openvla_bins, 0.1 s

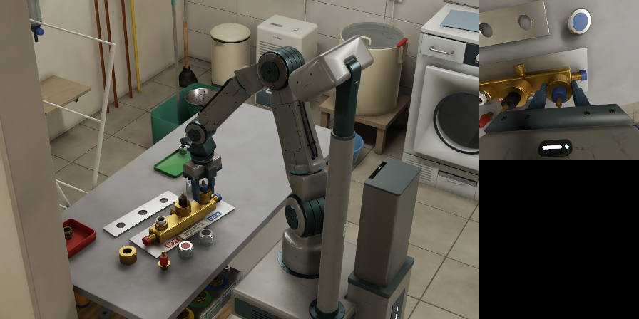R -107 101 2238, 1 84 54, 73 -37 57, 46. Base. Camera 1387, 0 -84 -55

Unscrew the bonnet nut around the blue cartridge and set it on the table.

128 128 128 129 90 103 83 128 128 128
